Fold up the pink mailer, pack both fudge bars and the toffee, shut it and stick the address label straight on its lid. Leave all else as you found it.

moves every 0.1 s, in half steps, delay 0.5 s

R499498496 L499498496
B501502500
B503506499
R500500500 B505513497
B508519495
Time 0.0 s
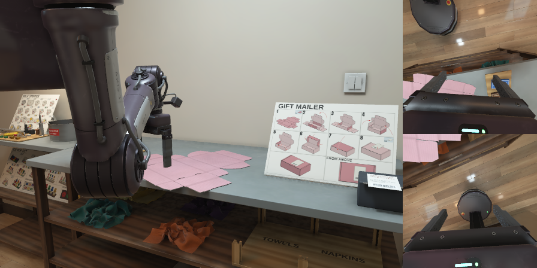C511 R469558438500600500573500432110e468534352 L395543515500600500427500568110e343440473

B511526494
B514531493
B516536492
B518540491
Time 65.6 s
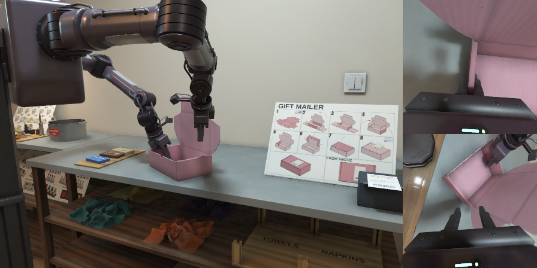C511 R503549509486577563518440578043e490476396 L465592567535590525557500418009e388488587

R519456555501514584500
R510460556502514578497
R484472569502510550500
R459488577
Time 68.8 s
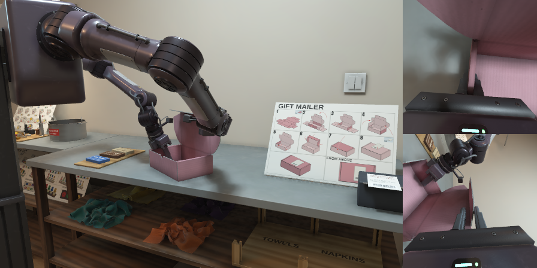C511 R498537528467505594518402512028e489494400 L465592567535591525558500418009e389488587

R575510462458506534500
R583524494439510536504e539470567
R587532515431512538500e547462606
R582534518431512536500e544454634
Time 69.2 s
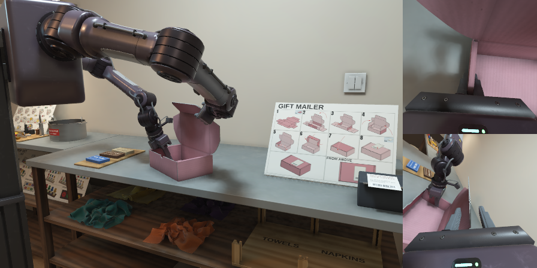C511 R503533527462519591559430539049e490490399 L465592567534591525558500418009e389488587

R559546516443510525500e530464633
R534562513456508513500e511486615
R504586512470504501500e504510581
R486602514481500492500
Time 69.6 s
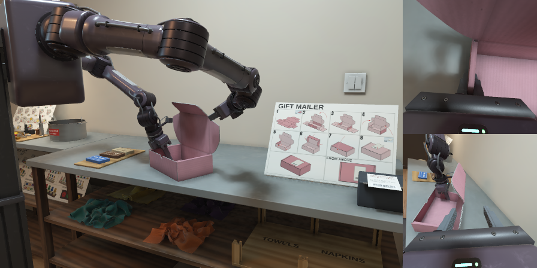C511 R522537522459543581578470555064e496484411 L465592566535590525558500418009e389488587

R479610515486500489500
R480602514487500490500
R488562507
hold
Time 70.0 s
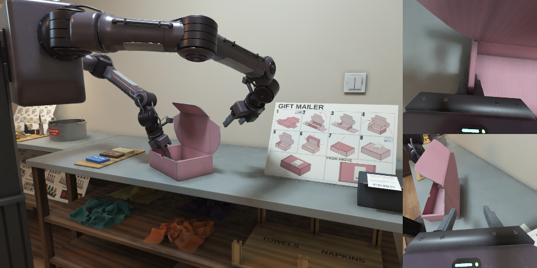C511 R530554526457564564583500555064e500480433 L465592566535591525558500418009e389488587

R497500500
hold
hold
hold
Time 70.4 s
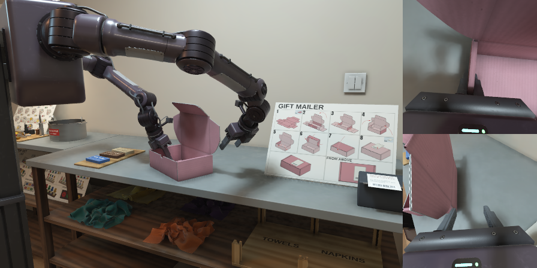C511 R527572528461570559583500555064e498488441 L465592566534591525558500418009e389488587

hold
R497500503
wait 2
R499498498
hold
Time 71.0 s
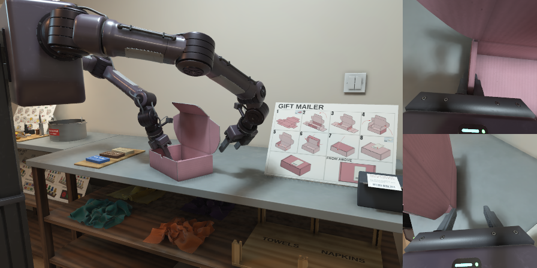C511 R527571528461571559583500555064e498488441 L465592566535591525558500418009e389488587

R488498492
R471498483500498500500
R462498479
R463496486501500502500
R461484493505500503500
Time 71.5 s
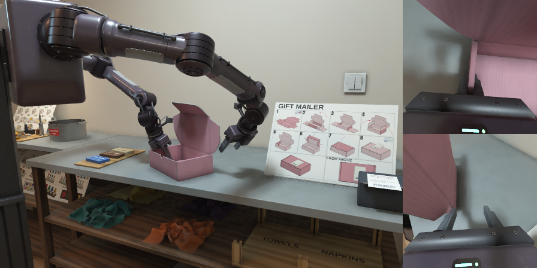C511 R527571528461571559583500555064e498488441 L465592566535590525558500418009e389488587

R450464499508498506500
R443446505513498510500
R439438511514498511500
R447442517516500513497
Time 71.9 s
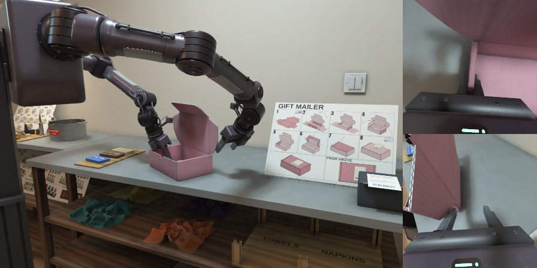C511 R521571525461570559583500555064e499487432 L465592566536590524557500418009e388488587

R461452529516500513500
R474470534516500513478
R479488535514500511500
R486498530513500510460
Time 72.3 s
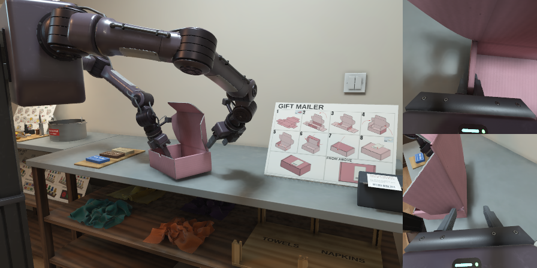C511 R510561525457563564583499556064e498487421 L465592566538590523556497417009e387488588

R492498525511500507500
R494500518508500504472 L498516501
R496500511505500503500
R495500507503500503497
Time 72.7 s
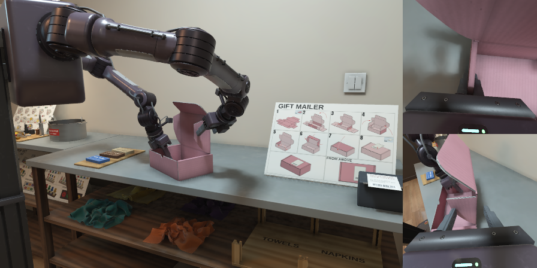C511 R504555530453553570583500556059e497490419 L465592566534591525558500419009e389488587

hold
R495500504501500502521
hold
R494500502500502500500
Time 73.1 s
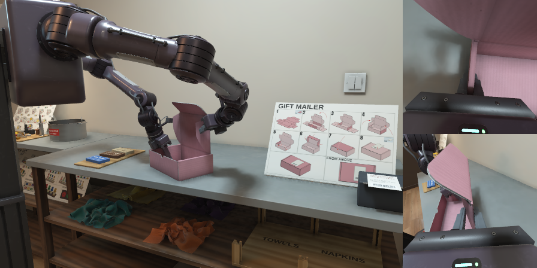C511 R503555535450545574583500556010e497493422 L465592566535591525558500419009e389488587

R494500502
hold
hold
hold
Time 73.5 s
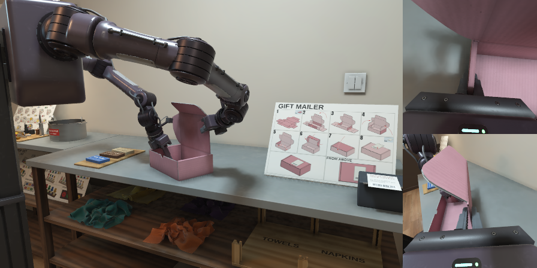C511 R503554535449544574583500556009e497493422 L465592566535591525558500419009e389488587

hold
R510488477500500500504
R529466438e501468460
R527464413493500495497
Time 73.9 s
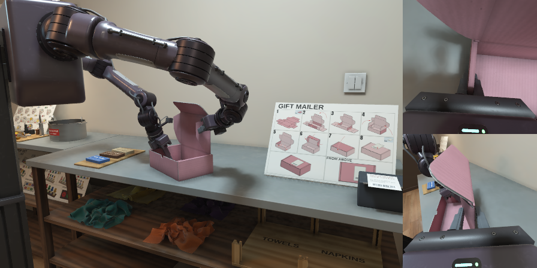C511 R503554535450544575583500556030e496493422 L465592566535590525558500419009e389488587

R502484413481500487500
R464516424467500478496
R429546434452500469500
R411558457445498465500
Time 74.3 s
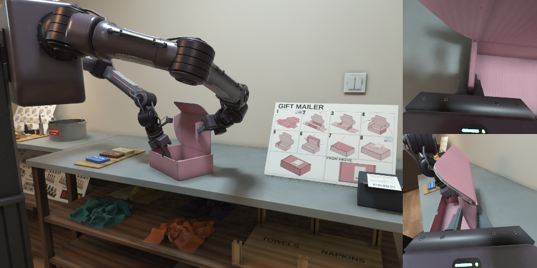C511 R506551529450544575583500556034e496490417 L465592566534591525558500419009e389488587

R410556488444498463500
R414548518445500465500e532492600
R418542541448500465500e534494653
R422538553451498468500e518506684
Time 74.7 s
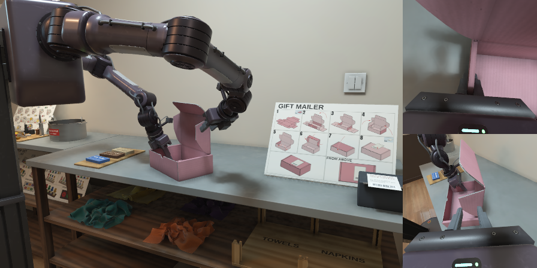C511 R502552513457563565583500555032e494482404 L465592566535590525558500418009e389488587

R428536551455500470500e493508694
R436540545460500473500e468504686
R456568531476500483500e464508630
R477596516e472528567
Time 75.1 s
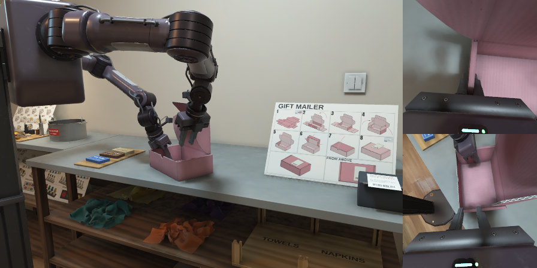C511 R483564512478592532583500556030e499480423 L465592566535590525558500418009e389488587

R493598503
R499582498
R500546500
R498514501
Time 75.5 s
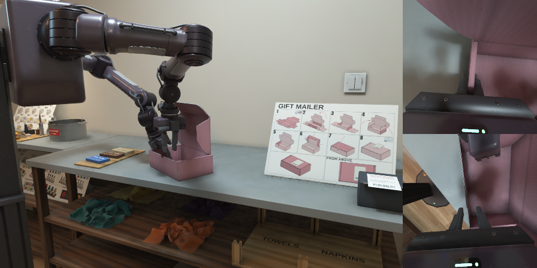C511 R467576523500600500583500556030e494482460 L465592566535590524558500419009e389488587

hold
R499498498
hold
hold
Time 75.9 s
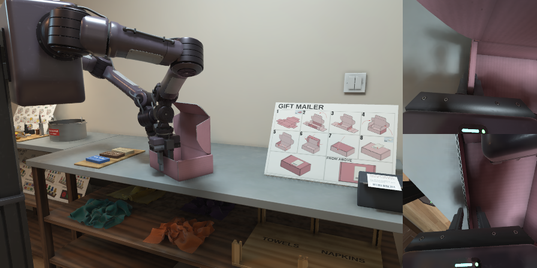C511 R467594524500600500583500556030e491490464 L465592566535591525558500419009e389488587

R502500499
hold
R500500497
hold
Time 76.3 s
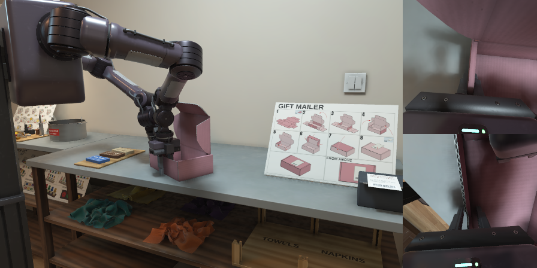C511 R466594524500600500583500556030e491490464 L465592566535590525558500419009e389488587

hold
hold
R500498500500500500470 L497518503506498492521
hold
hold
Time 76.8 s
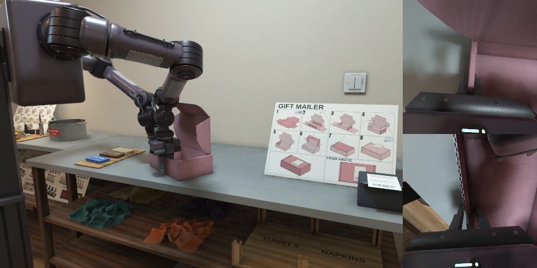C511 R467594524500600500583500556030e491490463 L465592566535590525558500419009e389488587

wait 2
R499500498 L497518503
L497518503505500493500
hold
R502504499 L490490498
R502508499 L477442488
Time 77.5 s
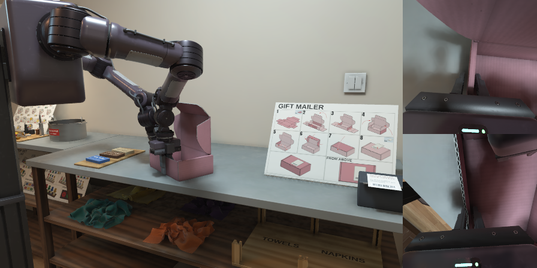C511 R466594524500600500583500556003e491490463 L465592566535590525558500419030e389488587

R502512499 L473402483503500495506e474452521
L473390486499498496500e472442520
L474416500480484498513
L476456527453462499500
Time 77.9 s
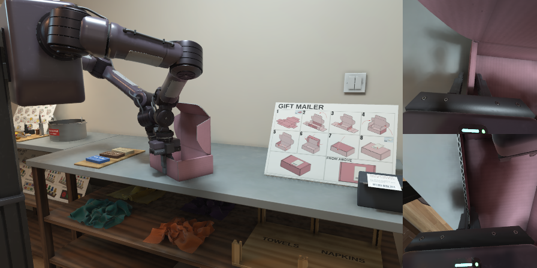C511 R467594524499600500583501556003e491490463 L464590566536590525558500419030e388488588

L477482545433446500505
L478488549428442500500
L481486546428442500507
L483484545429444498500
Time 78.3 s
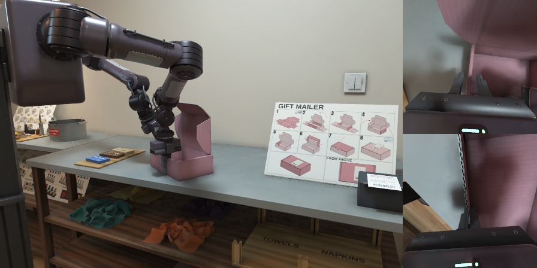C511 R467594524500600500583500556003e491490464 L459571563538590522562493422043e380478592

L501490548430444503506
L529504551432444514500
L551516546436448523503e580516494
L561522540443454525500e606504488
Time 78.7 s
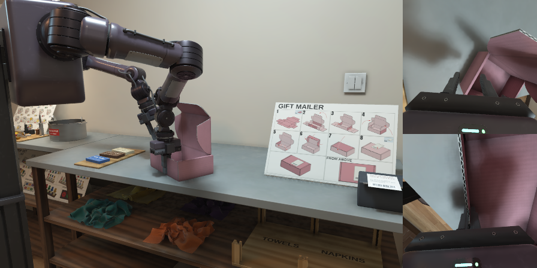C511 R467594524500600500583500556003e492490463 L454567575537592483588460475055e360480596

L561518540451460525500e616502478
L557514539462470520500e614506466
L557508539476480512500e607512457
L557506536484484508500e604526444
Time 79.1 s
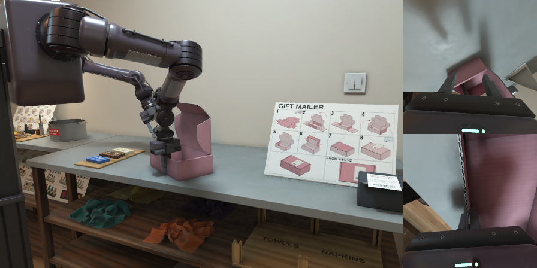C511 R467594524500600500583500556003e492490463 L459568585539582458592470526064e363484595

L560500508489490506500e590528442
L567498461496496501500
L550500454
L519500476
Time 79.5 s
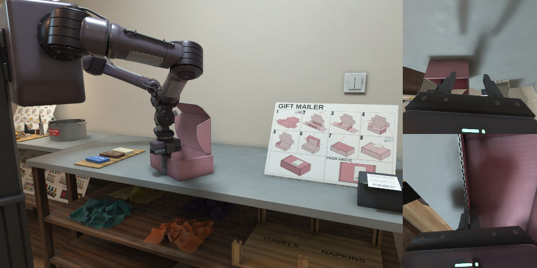C511 R467594524500600500583500556003e492490463 L472571594539573443585496553064e387485589

hold
hold
hold
hold
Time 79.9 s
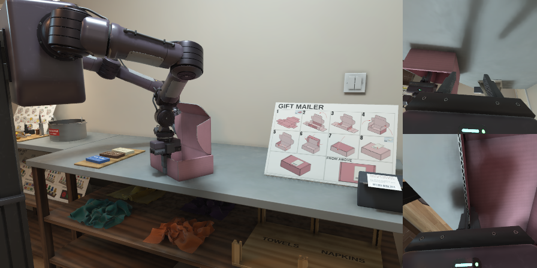C511 R467594524500600500583500556003e491490464 L486572589540570441582501557064e400489579

hold
L498500494
hold
hold
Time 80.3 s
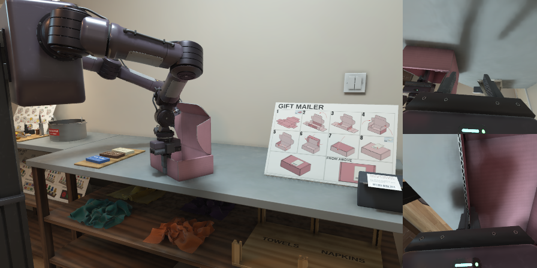C511 R467594524500600500583500556003e492490463 L486572590540571442582500557064e400489580

L493498495
L480498485
L467498475500502500500
L469494471
L478490469496502498500
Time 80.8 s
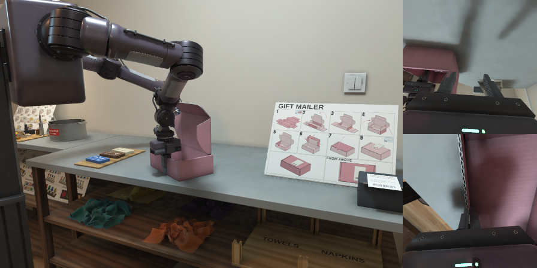C511 R467594524500600500583500556003e492490463 L486572589540570442582500557064e400489580

L481474461492502496500
L481454451489500493500
L485438443485500491500
L489438439482502491496
